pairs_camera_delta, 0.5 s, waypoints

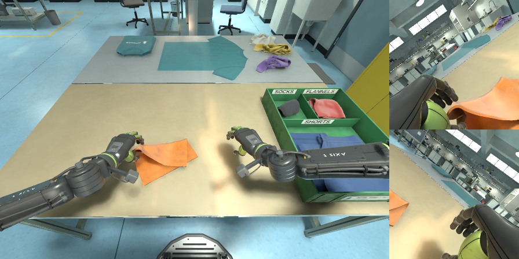R 149 58 630, -17 29 94, -31 -92 23, 44, tips 14 17 124, 21 77 126, 4 77 125, -13 77 122, -28 79 109. L -207 75 603, 13 28 95, -13 96 -26, 40, tips 15 -19 124, 20 -74 125, 4 -75 125, -13 -75 122, -27 -76 109. Base. Head 0 50. Camera 1439, 0 -64 -77

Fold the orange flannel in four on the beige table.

R: position x=+0 y=+0 z=+0 thumb thumb_x=+0 thumb_y=+0 thumb_z=+0 index index_x=+0 index_y=+0 index_z=+0 middle middle_x=+0 middle_y=+0 middle_z=+0 ring ring_x=+0 ring_y=+0 ring_z=+0 little little_x=+0 little_y=+0 little_z=+0 | L: position x=+0 y=+0 z=+0 grip=+1 thumb thumb_x=+0 thumb_y=-1 thumb_z=+0 index index_x=+1 index_y=+0 index_z=+1 middle middle_x=+1 middle_y=+0 middle_z=+1 ring ring_x=+0 ring_y=+1 ring_z=+0 little little_x=+0 little_y=+0 little_z=+0 | base forward=+0 left=+0 turn_left=+0.0
